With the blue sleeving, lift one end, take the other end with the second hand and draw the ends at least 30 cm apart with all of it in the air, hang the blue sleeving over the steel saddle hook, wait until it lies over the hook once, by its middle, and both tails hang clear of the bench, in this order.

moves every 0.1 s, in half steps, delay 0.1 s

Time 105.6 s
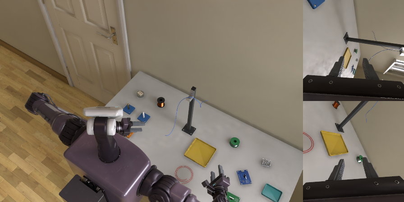C552 R571845413509536593558422525046e568755310 L478843477591535524534406508046e357770463

L497500499
hold
hold
L499500498
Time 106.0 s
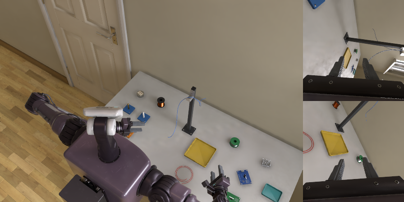C552 R571845413509536593558422525046e568755310 L478843477591535524534406508046e357770463

hold
hold
hold
hold
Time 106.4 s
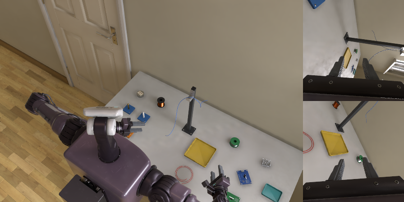C552 R571845413509536593558422525046e568755310 L478843477591535524534406508046e357770463

hold
hold
hold
hold
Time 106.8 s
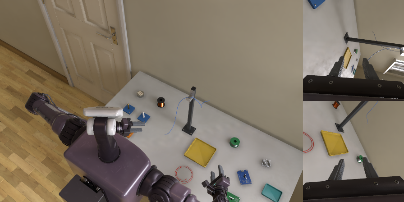C552 R571845413509536593558422525046e568755310 L478843477591535524534406508046e357770463

hold
hold
hold
hold
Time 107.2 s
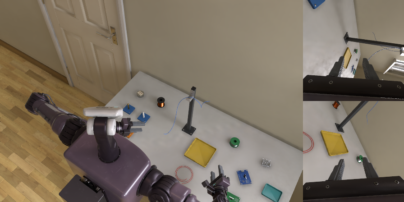C552 R571845413509536593558422525046e568755310 L478843477591535524534406508046e357770463

hold
hold
hold
hold
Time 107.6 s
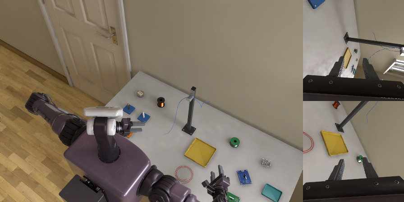C552 R571845413509536593558422525046e568755310 L478843477591535524534406508046e357770463

hold
hold
hold
hold
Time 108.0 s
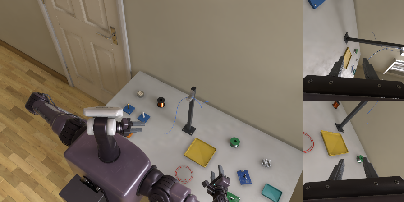C552 R571845413509536593558422525046e568755310 L478843477591535524534406508046e357770463

hold
hold
hold
hold
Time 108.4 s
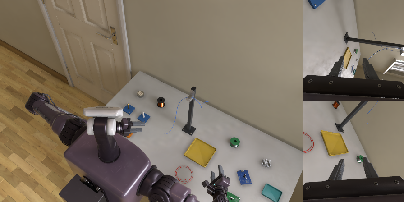C552 R571845413509536593558422525046e568755310 L478843477591535524534406508046e357770463

hold
hold
hold
hold
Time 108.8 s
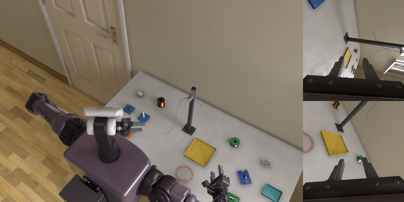C552 R571845413509536593558422525046e568755310 L478843477591535524534406508046e357770463

hold
hold
hold
hold
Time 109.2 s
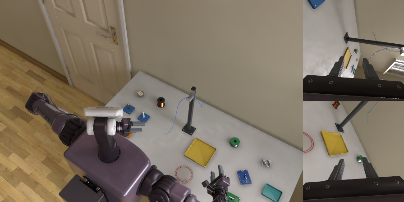C552 R571845413509536593558422525046e568755310 L478843477591535524534406508046e357770463

hold
hold
hold
hold
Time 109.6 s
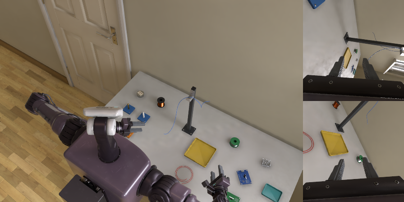C552 R571845413509536593558422525046e568755310 L478843477591535524534406508046e357770463

hold
hold
hold
hold
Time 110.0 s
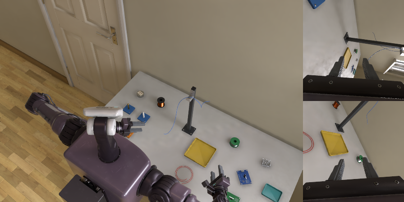C552 R571845413509536593558422525046e568755310 L478843477591535524534406508046e357770463

hold
hold
hold
hold
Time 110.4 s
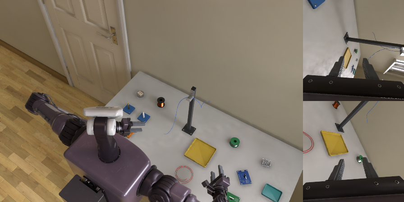C552 R571845413509536593558422525046e568755310 L478843477591535524534406508046e357770463

hold
hold
hold
hold
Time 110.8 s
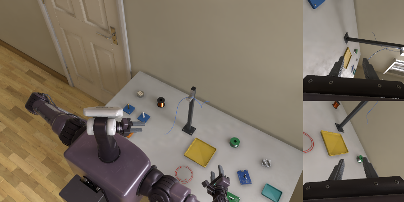C552 R571845413509536593558422525046e568755310 L478843477591535524534406508046e357770463

done
